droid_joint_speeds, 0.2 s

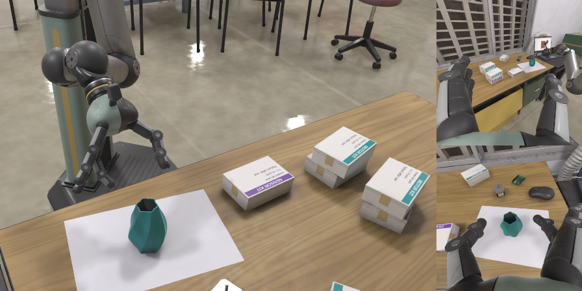R joints 13 1 87 121 -68 -62 119, 350 -688 153, 61 -59 -53, -70 -71 -1, 85, tips 0 -51 145, 23 100 131, 0 51 147, -23 100 131. L joints 31 32 -10 114 -65 13 146, 528 27 368, 19 -98 -7, -98 -18 -5, 126, tips 0 76 145, 23 -74 147, 0 -74 147, -23 -74 147. Torso joints 695. Camera 577 -1246 646, -12 80 -59, 98 20 7

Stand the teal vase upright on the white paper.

[-0.46, 0.44, -0.20, 0.31, -0.93, 0.12, 1.59, 0.21, 0.000, -0.011, 0.000, 0.000, 0.000, 0.000, 0.000, 0.012, 0.000, 0.000, 0.000, 0.000, 0.00, 0.00, 0.00, 0.01, 0.00, 0.00, 0.01, 0.00, 0.000, 0.000, 0.000, 0.000, 0.000, 0.000, 0.000, 0.000, 0.000, 0.000, 0.000, 0.000, -0.002]
